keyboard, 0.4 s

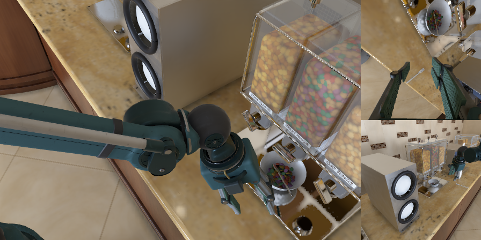R 171 769 348, 40 91 -8, 91 -40 3, 70. Camera 954, 0 79 62, 100 0 0

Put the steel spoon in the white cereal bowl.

> a1 r1 s1
